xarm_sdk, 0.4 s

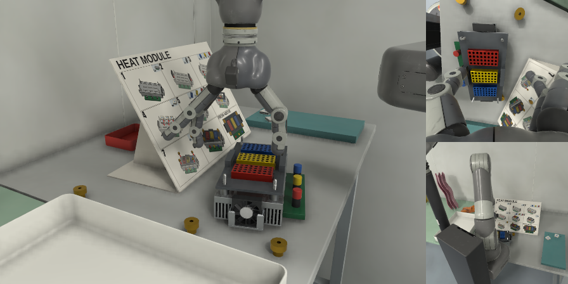R 366 238 126, 0 1 -100, 83 55 0, 129, tips 0 -77 175, 30 125 157, 0 75 178, -30 124 157. Base. Camera -67 699 361, 69 -64 -35, -68 -73 0
arm.set_servo_cartesian([366.4, 237.6, 125.9, 179.7, -0.4, 123.5])
arm.set_gripper_position(720)
arm.move_thumb(0.0, -77.2, 175.4)
arm.move_index(30.3, 124.6, 157.1)
arm.move_middle(0.0, 75.0, 178.4)
arm.move_ring(-30.3, 124.4, 157.3)
base.move(0.0, 0.0, 0.0)

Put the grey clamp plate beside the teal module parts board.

arm.set_servo_cartesian([357.8, 190.9, 118.2, 179.9, 0.2, 124.3])
arm.set_gripper_position(725)
arm.move_thumb(0.0, -77.3, 175.3)
arm.move_index(30.3, 124.7, 157.3)
arm.move_middle(0.0, 75.4, 178.3)
arm.move_ring(-30.3, 123.8, 157.7)
base.move(0.0, 0.1, 0.0)
